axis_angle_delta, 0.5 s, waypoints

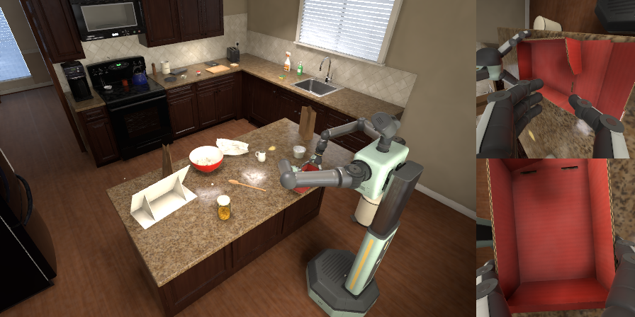R 506 -52 948, -4 34 -94, 100 10 0, 126, tips 0 -92 134, 23 85 140, 0 89 136, -23 99 131. L 507 140 1015, 7 -71 -70, -6 70 -71, 40, tips 0 29 145, 23 -27 146, 0 -28 146, -23 -28 146. Base. Camera -435 1450 2303, 63 -51 -59, -63 -78 0

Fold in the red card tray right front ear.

right position: 0.1 0.0 -0.2; thumb: 0.0 0.3 0.2; index: 0.0 -0.4 0.2; middle: 0.0 0.0 0.0; ring: 0.0 -0.1 0.1
left position: 8.0 0.3 -3.5; rotation: 0.67 0.69 -0.28 0.2; gripper: 4.0; thumb: 0.0 0.0 0.0; index: 0.0 0.0 0.0; middle: 0.0 -0.1 0.0; ring: 0.0 0.0 0.0
base: 0.0 0.0 0.0
